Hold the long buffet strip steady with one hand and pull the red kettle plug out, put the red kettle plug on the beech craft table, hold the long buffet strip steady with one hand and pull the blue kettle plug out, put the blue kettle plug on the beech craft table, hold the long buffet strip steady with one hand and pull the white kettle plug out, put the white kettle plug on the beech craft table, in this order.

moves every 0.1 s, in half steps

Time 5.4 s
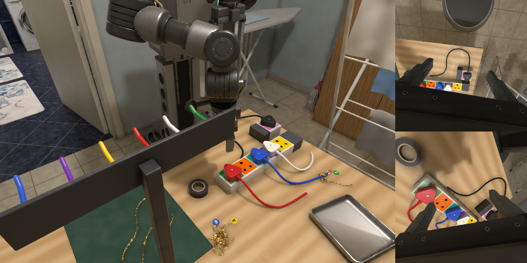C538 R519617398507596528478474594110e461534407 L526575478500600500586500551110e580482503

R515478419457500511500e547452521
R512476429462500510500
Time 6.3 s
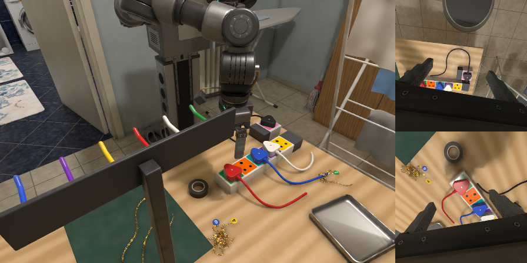C538 R522611382500600500479500598110e471525412 L526575478500600500586500551110e580482503

hold
R501524502500500500462 L503506490498482501474
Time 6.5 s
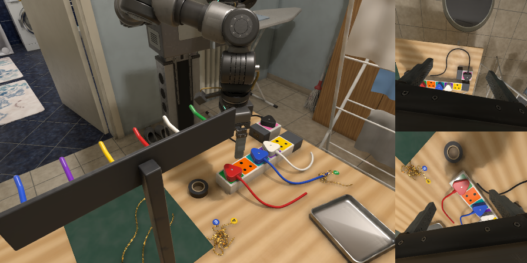C538 R522611382500600500479500598110e471525412 L526575478500600500586500552110e580482503

R501552502 L508514478498462504500
R500580500 L513522464498442507500
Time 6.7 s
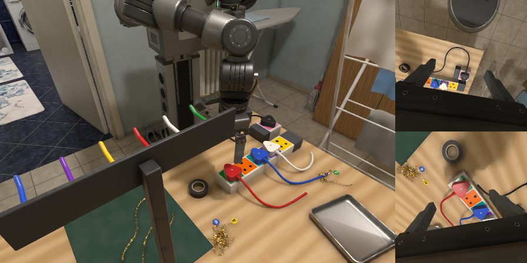C538 R522617383500600500479500598110e471528412 L527577475498600499576502565093e581484502

R502592499497500500500e507550492 L516528456498428507500
R500580500 L517530451496420508500
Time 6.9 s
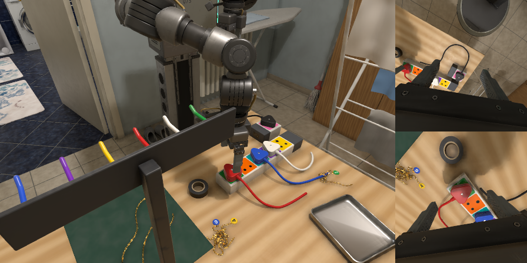C538 R523628382500600500479500598095e472534411 L528580470496600498555504584084e583487500

R501556502 L515530452497416510500
R498528501 L517530454499416511500
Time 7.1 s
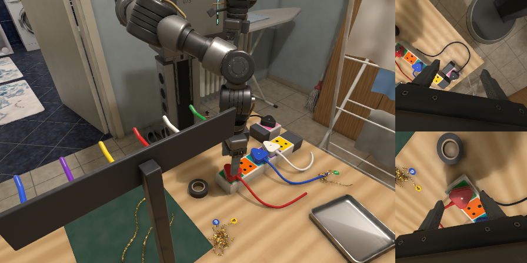C538 R523632383500600499479500598072e473537410 L530583465493600495527506596084e586491497

R500510500 L517532454500416513500
L517532451503416513500e523540484
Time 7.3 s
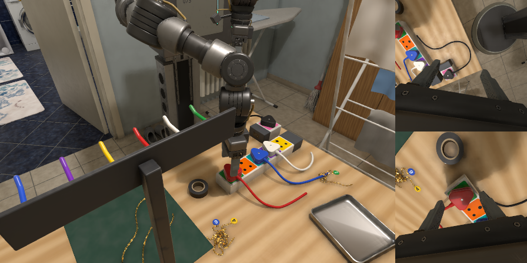C538 R522633383500600499479501598072e473538410 L531585461491599494505507600084e589496495

L517530451503416513500
L517530451503416513500
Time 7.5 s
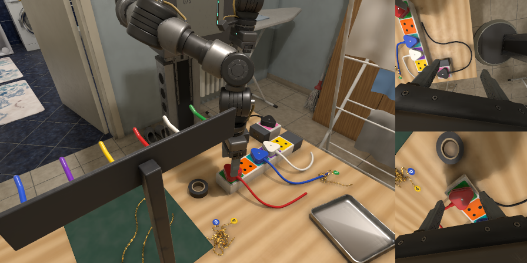C538 R523633382500600499479501598072e473538410 L533589456489599492474505596084e591500494

L515530452504416515500
L517530451505418516500
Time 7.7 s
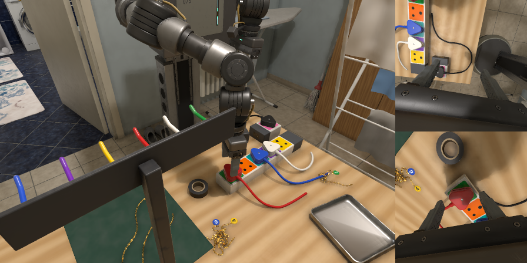C538 R522633383500600499479501598072e473538410 L535593450486598490440500580084e593505492

L517530451507418518500
L517532451508416517500
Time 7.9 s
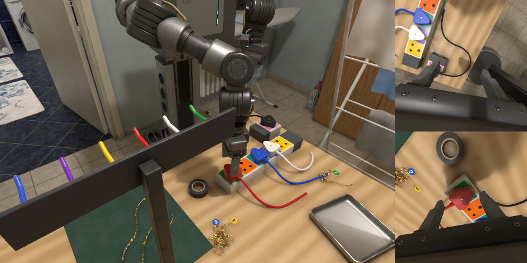C538 R523633382500600499479501598072e473538410 L537595446483598488424495565084e596510490

L517532451509418518500
L515530452511418520500
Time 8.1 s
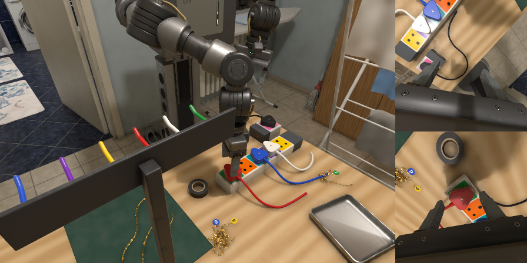C538 R522633382500600499479501598072e473538410 L539599440480597486407486533084e598516489

L517530451511418520500e513544490
L517530451513418520500
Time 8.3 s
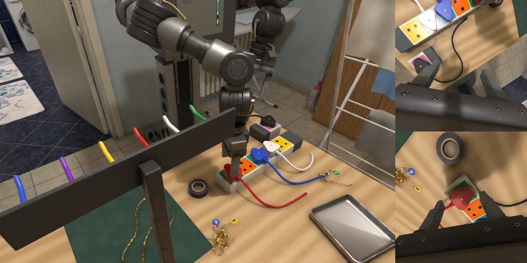C538 R523633382500600499479501598072e473538410 L541602434478596484402478503084e599521488

L515530452513420520500
L515530452515418522500
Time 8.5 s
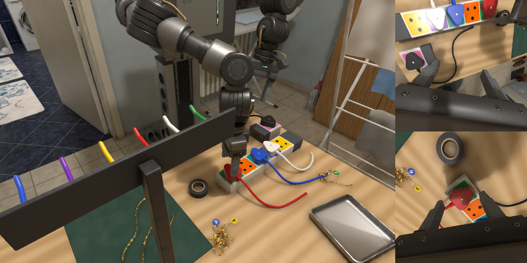C538 R522633382500600499479501598072e473538410 L543605429475595482408471474084e600525487

L515530452516420523500
L517532451516420523500
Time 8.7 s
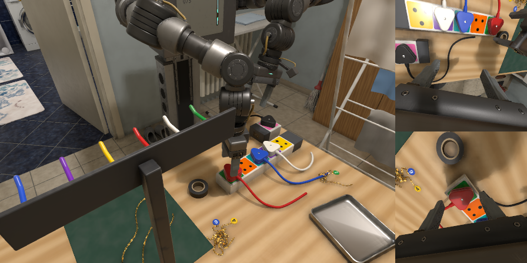C538 R522633382500600499479501598072e473538410 L544609424473594480422466447084e601531486

L515532452517420525500
L514532453518422526500
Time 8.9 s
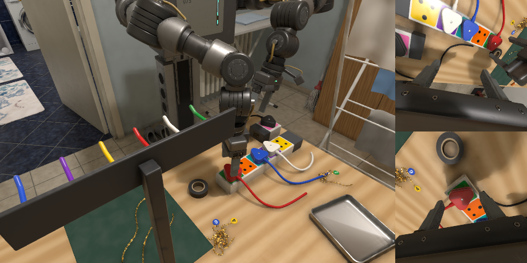C538 R523633382500600499479501598072e473538410 L546611420471593479438465430084e601537485

L513532452518422526500
L511534453520424525500
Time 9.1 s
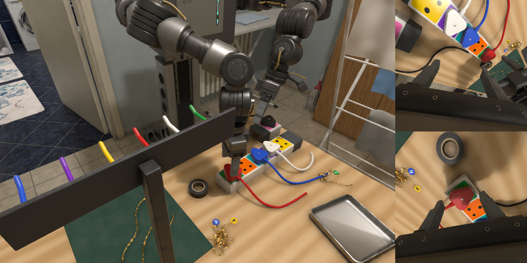C538 R523633382500600499479501598072e473538410 L548616414468592476471466411084e601543484

L508536453521424527500
L505538455522424528500
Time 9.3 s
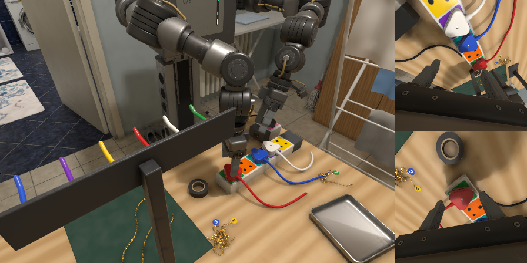C538 R523633382500600499479501598072e473538410 L548619409466590474499472404084e599548483

L504540456524424530500
L500544459524426530500
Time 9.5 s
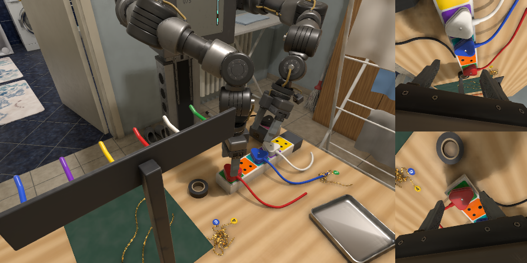C538 R523633382500600499479501598072e473538410 L549624405463589473528482406084e596554481

L495544465522432528500
L490538475519446521500
